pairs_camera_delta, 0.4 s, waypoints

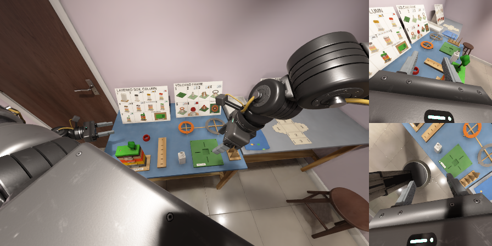R 120 60 419, -30 51 80, 39 -70 59, 74. L -414 27 694, 86 -17 48, 46 68 -57, 58. Base. Head 28 50. Camera 841, 0 -64 -77

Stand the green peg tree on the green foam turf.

R: position x=+0 y=+0 z=+0 | L: position x=-4 y=-22 z=+12 rotation rx=+0.1 ry=-0.2 rz=-0.3 | base forward=+0 left=+0 turn_left=+0.0
